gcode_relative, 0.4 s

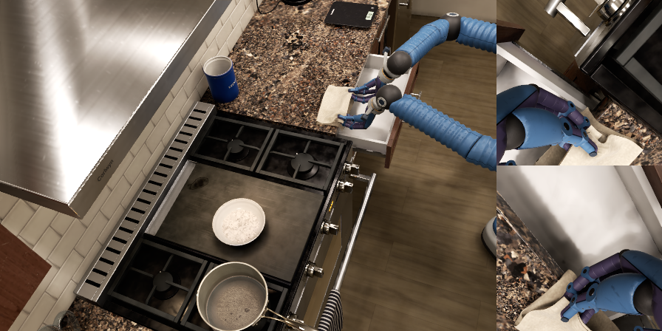R 749 -624 942, 77 -54 -33, -25 22 -94, 0, tips 14 36 144, 25 46 143, 6 48 144, -10 43 138. L 854 -520 941, 61 -73 -31, 22 -22 95, 0, tips 13 -36 143, 23 -49 143, 6 -49 143, -11 -43 138. Camera 1418 565 2310, -9 -61 -79, -92 36 -17

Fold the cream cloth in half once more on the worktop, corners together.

T1 G91 G1 X-3.1 Y2.7 Z-4.8
T2 G91 G1 X-1.2 Y0.6 Z-4.6 A0.3 B0.5 C0.0 S0.6
